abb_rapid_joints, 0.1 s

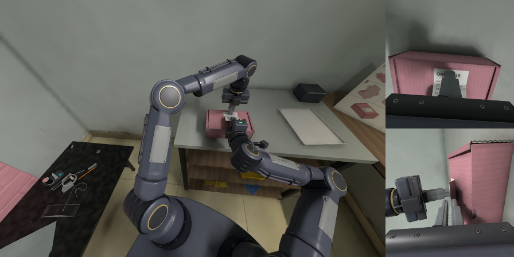R joints 16 83 95 124 -152 94 161, 491 49 101, 91 33 -24, -23 -8 -97, 6. L joints -10 46 28 55 -38 93 53, 567 77 83, 3 1 -100, 35 -94 0, 0. Torso joints 277. Base. Camera 43 34 509, 60 29 -75, 43 -90 0
T_ROB_R: MoveAbsJ [16.1,83.5,95.1,123.9,-151.8,94.1,160.7], vmax, fine, tool0;
T_ROB_R: g_MoveTo 6.0;
T_ROB_L: MoveAbsJ [-9.6,45.8,28.5,54.9,-38.2,93.3,53.4], vmax, fine, tool0;
T_ROB_L: g_MoveTo 0.0;
Set_torso [276.6];
Set_base [0.0,0.0,0.0];

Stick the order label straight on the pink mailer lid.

T_ROB_R: MoveAbsJ [16.2,83.4,95.1,123.9,-151.8,94.1,160.7], vmax, fine, tool0;
T_ROB_R: g_MoveTo 14.4;
T_ROB_L: MoveAbsJ [-9.3,46.0,28.4,55.1,-38.2,93.1,53.4], vmax, fine, tool0;
Set_base [0.1,-0.1,0.0];
